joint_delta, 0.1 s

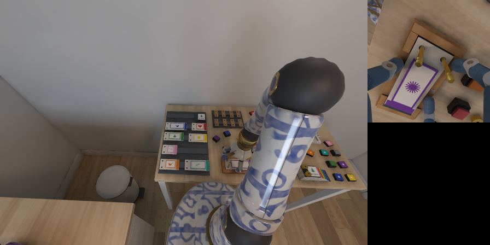R joints 12 24 -5 138 7 19 -22, 352 -89 30, 0 0 -100, 100 -3 0, 75, tips 0 -48 147, 38 22 146, -38 23 147. Torso joints 543. Base. Camera 16 153 742, 62 1 -78, 2 -100 0

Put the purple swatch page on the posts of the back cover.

R499500500500500500500504t500500500i502501500m498500500 B500500500
